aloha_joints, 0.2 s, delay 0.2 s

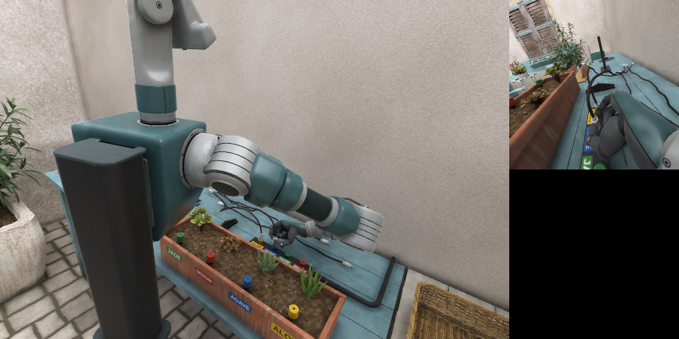R joints 38 57 -72 70 147 -74 -61, 383 -203 65, -61 55 -57, 58 80 15, 3, tips 18 34 106, 18 58 108, 6 45 63, -10 43 55, -22 42 51. Torso joints 790. Base. Camera -374 -347 690, 88 27 -40, 32 -95 6
[0.660, 0.992, -1.255, 1.220, 2.563, -1.287, -1.064, 0.03, 0.018, 0.034, 0.106, 0.018, 0.058, 0.108, 0.006, 0.045, 0.063, -0.010, 0.043, 0.055, -0.022, 0.042, 0.051, 0.790, 0.000, 0.000, 0.000]

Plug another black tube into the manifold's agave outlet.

[0.665, 1.011, -1.260, 1.250, 2.542, -1.261, -1.049, 0.00, 0.018, 0.042, 0.102, 0.020, 0.050, 0.104, 0.006, 0.045, 0.062, -0.010, 0.043, 0.055, -0.022, 0.042, 0.050, 0.790, 0.000, 0.000, 0.000]
